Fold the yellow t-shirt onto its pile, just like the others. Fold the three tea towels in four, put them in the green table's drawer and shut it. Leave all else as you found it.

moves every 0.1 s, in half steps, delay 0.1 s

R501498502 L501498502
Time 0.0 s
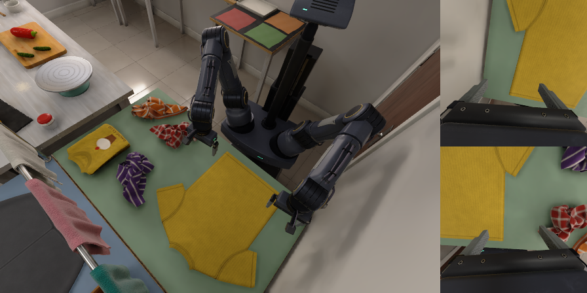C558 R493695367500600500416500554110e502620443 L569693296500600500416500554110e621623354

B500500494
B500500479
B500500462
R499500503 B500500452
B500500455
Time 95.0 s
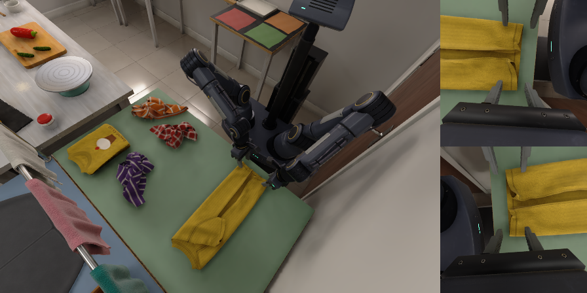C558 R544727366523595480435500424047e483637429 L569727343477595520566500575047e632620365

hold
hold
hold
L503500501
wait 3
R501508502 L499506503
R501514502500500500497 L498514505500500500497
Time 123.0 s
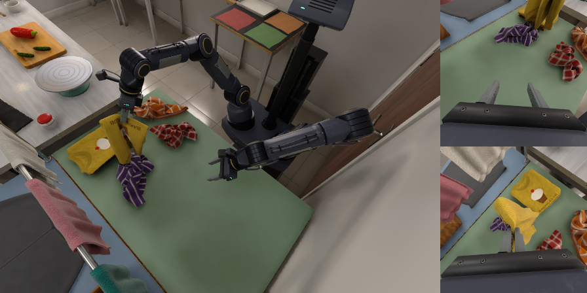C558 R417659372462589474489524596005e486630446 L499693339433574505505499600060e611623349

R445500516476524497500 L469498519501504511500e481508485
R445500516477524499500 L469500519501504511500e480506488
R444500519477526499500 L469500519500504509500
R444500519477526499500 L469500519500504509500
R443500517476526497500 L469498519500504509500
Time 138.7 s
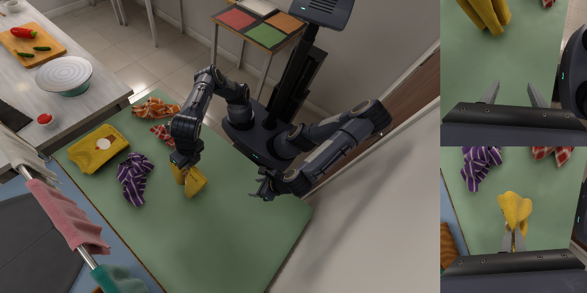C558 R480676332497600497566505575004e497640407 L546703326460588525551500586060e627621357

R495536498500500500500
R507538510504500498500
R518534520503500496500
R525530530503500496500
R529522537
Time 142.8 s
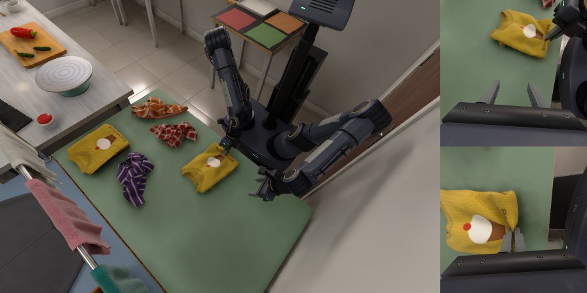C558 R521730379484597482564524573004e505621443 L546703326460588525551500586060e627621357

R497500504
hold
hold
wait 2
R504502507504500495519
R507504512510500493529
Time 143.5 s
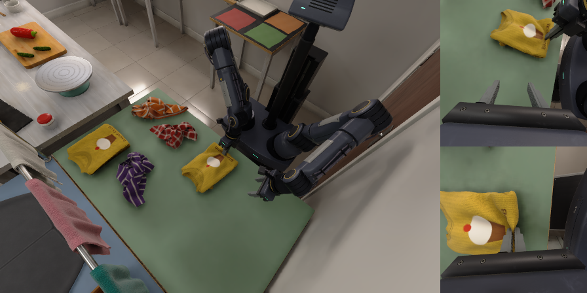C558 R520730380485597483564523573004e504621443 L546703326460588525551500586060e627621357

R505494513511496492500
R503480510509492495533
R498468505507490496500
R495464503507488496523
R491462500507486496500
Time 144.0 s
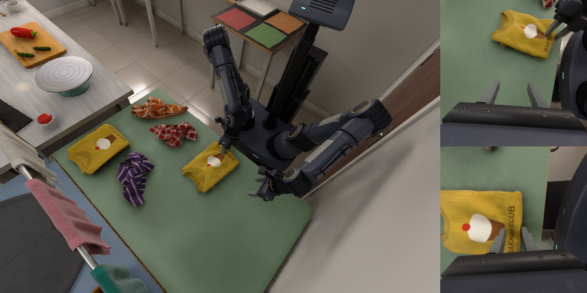C558 R520725382491599490560514579042e503621447 L546703326460588525551500586060e627621357

R493462499505486497504
R493464499505488497500
R494466501505488497500
R496478502
hold
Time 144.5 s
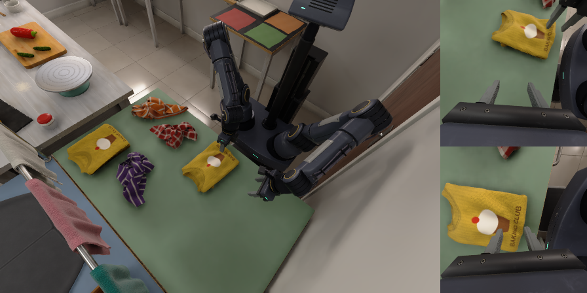C558 R519717381494600493551509585046e503620451 L546703326460588525551500586060e627621357

hold
hold
R491496505502484499500
R483494507502468499500
R479494507503462501500
R481494506503462501500
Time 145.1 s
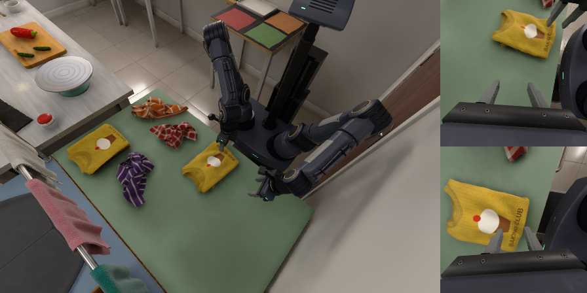C558 R516716382496600494539508592046e503620453 L546703326460588525551500586060e627621357

R481492506503462501500
R479492507502460499500
R480494509502460499500
R480494509503460501500
R481492508503462501500
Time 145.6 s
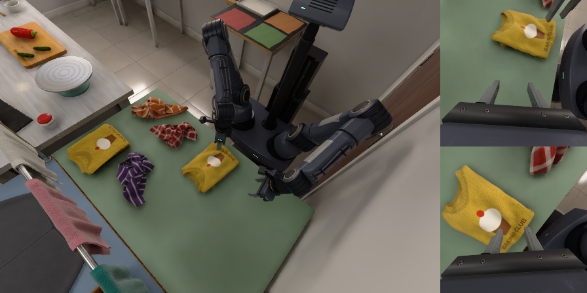C558 R511715383498600495505505600046e502621456 L546703326460588525551500586060e627621357

R481492506503462501503
R479494507503460501500
R479494507503460501500e490506507
R480494509502462499500e490506507
R480494509502462499500
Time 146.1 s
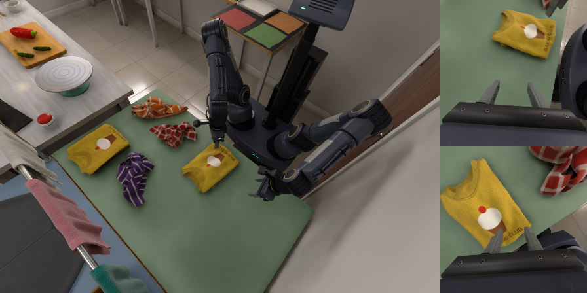C558 R506713385499600496471503596049e500622458 L546703326460588525551500586060e627622357

R481492508503460501500
R481492508503460501500
R481492508503462501500
R480494509503462501500
R483494507503462501500
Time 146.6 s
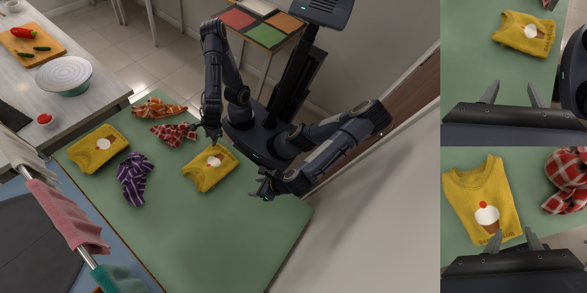C558 R501711386500600499440501580049e500622459 L546703326460588525551500586060e627621357

R486496508502462499500 L500500504
R491498505500462500500 L497504515499502498500
R497500504496460500500 L491508530497504499497
R502502504496462500500 L488510536497506499500
R505502504496462500500 L489510538498506496500
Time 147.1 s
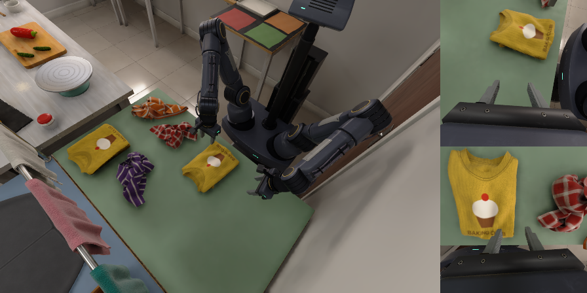C558 R498711387501600498416502555049e500622461 L545704330461589524553500585060e626621358

R505504502493462499500 L489510538498504496500
R506504503493462499500 L489510538499504498500
R507504505493462499500 L490510540499506498500
R506504503496462500500 L489510538498506496500
R506504503496462500500 L489510538496506497500
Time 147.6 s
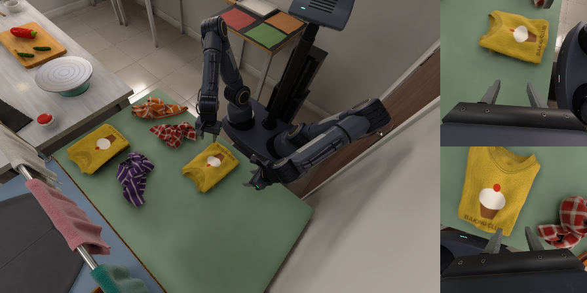C558 R499712388502600493403504523049e501622464 L542707339464590525557500582057e625621358

R508504502495462498500 L489510538497504499496
R508504502493460499500 L490510537499504498500
R506504503494460501500 L490512537499506498500
R506504503494462501500 L488510536499506498500
R508504502495462498500 L489510538498506496500
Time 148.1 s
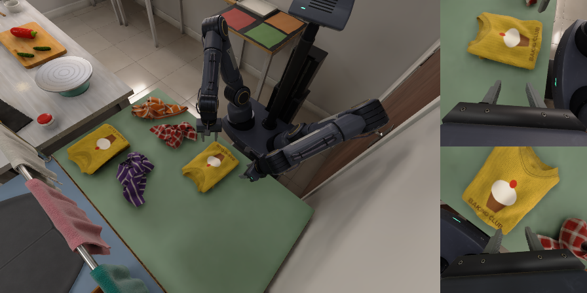C558 R501714388505599490401504488049e502622465 L539710349467591525561500579053e623621357

R508504502495462498500 L490512537
R506502503494462501500 L491514534497504499497
R506502503494462501500 L491514534497506499500
R507504505493462499500 L489516533498506496500
R506504503495462498500 L489518533
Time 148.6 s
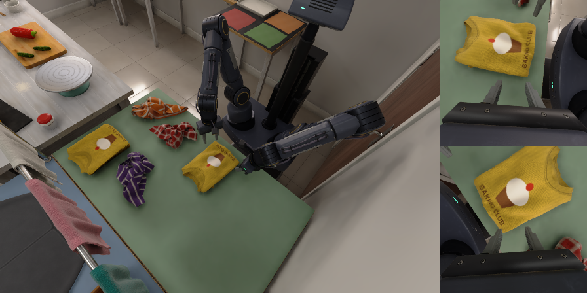C558 R502715389510599487410503456049e502622466 L536714357470592525564500577050e619621355

R509504504495460498500e490506503 L491518534499502498500
R511508503494460501500e485506501 L493518533
R514516504494464501500e486506499 L492520532
R518532504496472500500 L492526527
R523542505497482499500 L495528523
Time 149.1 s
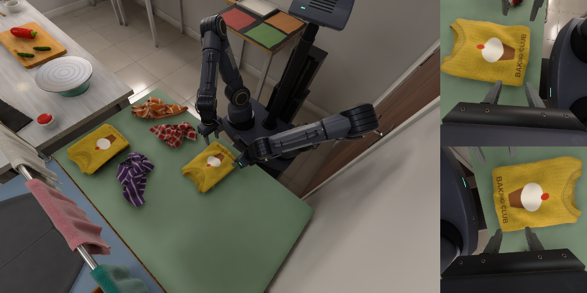C558 R505718390515598486430501429049e499623466 L533719365472593525565500576050e614622353

R516530505 L497518515
R508510502
hold
hold
hold
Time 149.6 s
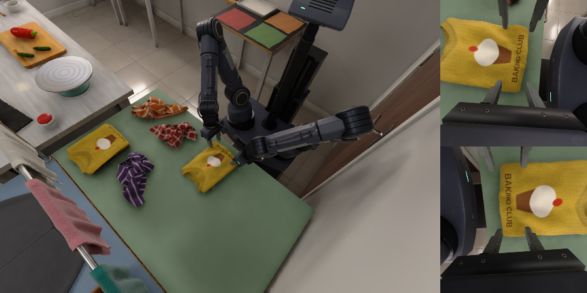C558 R507723390516598486434500425049e497624464 L532723368472593525565500576050e612622352

hold
R501498502
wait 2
R505508504 L502508504
R507518508 L504516507
R509522509 L507522508
R509520509 L507522510
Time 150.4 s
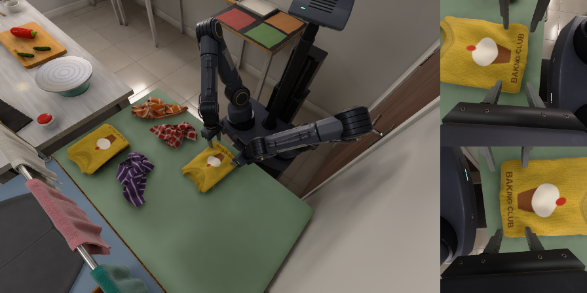C558 R508726391516598486434500425049e496625464 L533725369472593525565500576050e611623351

R509522509 L509522509
R510522510 L507522508
R509522509 L507522508
R509522509 L507522508
R509520509 L507520508
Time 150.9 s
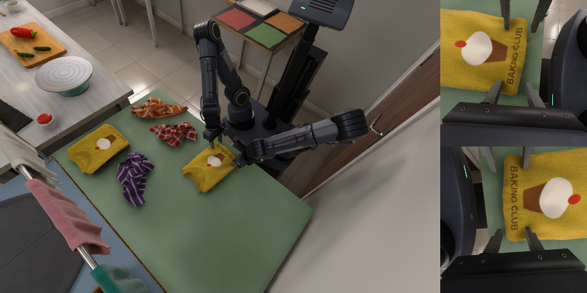C558 R510732393516598486434500425049e493626462 L534731371472593525565500576050e607623349

R509518509500500500494 L507520508500502500493
R505512504 L505514504
R501508502502500499487 L502508499500500500485
R497506499502500499500 L499506498
R497506499502500499489 L499506498501500497490
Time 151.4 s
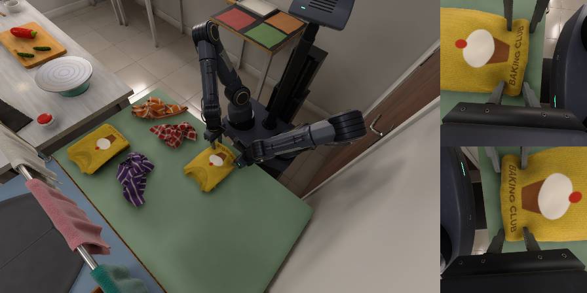C558 R510734393515598485434499425030e492626461 L534733370471593524565501576029e606624349

R497506499 L499506498
R500506500504500498493 L499506498503500496493
R497506499 L498506496
R497506499502500499492 L501506497502500499493
R496506497 L498508496
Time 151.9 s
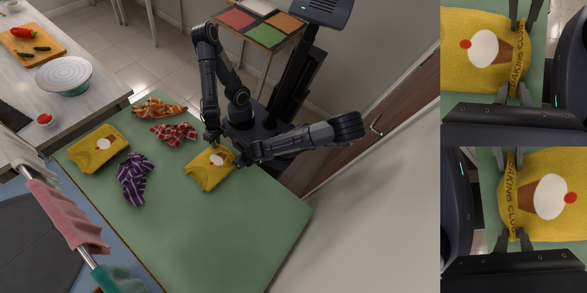C558 R509734392515598486434499425017e491627460 L533733369471593524566501575016e606624348

R498506496502500499492 L498506496501500497493
R495508496 L497506495501500497500
R495506496502500499495 L495508496502500499495
R495506496500500500495 L495506496500500500495
R495508496 L495506496
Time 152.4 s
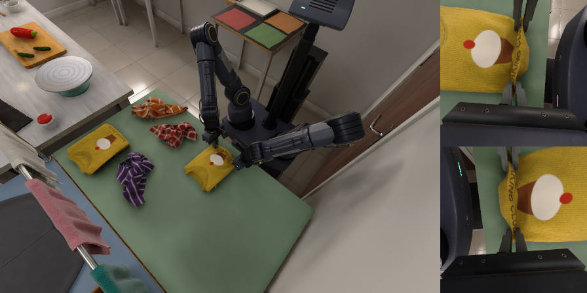C558 R509734391516598487434500425007e490627459 L532733369472593525566500575006e605625347

L497508495
hold
hold
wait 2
R494482497496500502500 L497482495496498502500
R491458491494500506500 L495456491493498504500
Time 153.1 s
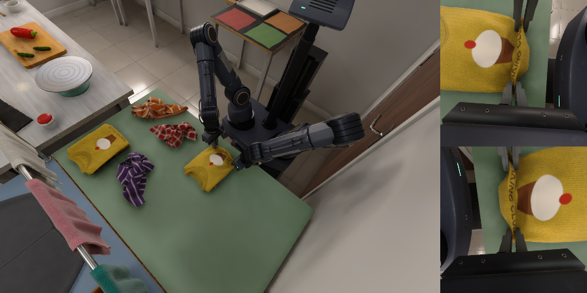C558 R508733391516598486434500425007e491627460 L532733368471593525566500575006e606625348

R489442488492500507500 L493440490492500507500
R488438486492500507500 L492438489492500507500
R484438484494500506500 L487438484494500506500
R482440483494500506500 L483442482496500505500
R480442479496500505500 L480442476496500505500
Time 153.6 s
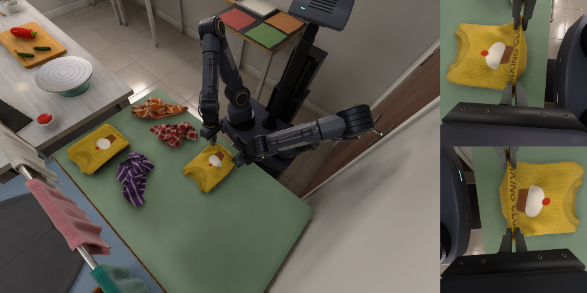C558 R505719387511598481434492425007e501622467 L529718364467593519565508575006e614621354

R479444477496500505500 L481444478496500505500
R479446475496500505500 L480444476496500505500
R479446477496500505500 L480446476496500505500
R479444477496500505500 L480446476496500505500
R478442476494500506500 L480444476496500505500
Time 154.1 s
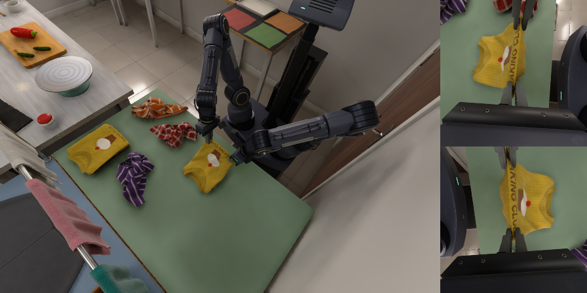C558 R499705381507597477434487426007e503622468 L524704358464592515565513575006e617620356

R478446476494500506500 L479444475494500506500
R477446474494500506500 L477444474494500506500
R477448474494498506500 L477448474494500506500
R474448473494500506500 L476450472494500506500
R473448471492500507500 L475448470492500507500
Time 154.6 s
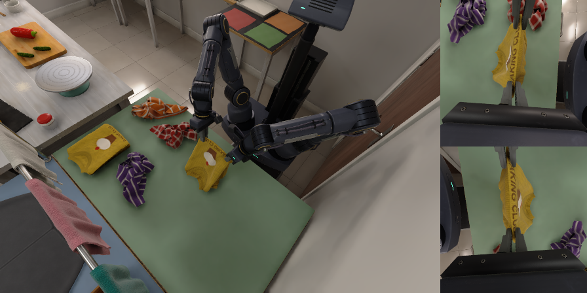C558 R493691374503596472436481426007e502622467 L518690351460591511564519574006e617620356

R473448471492500507500 L475448470492500507500
R475448470492500507500 L478448471492500507500
R475448470492500507500 L478448471492500507500
R476448472492500507500 L476446472492500507500
R478446476492500507500e482508487 L477444474492500507500
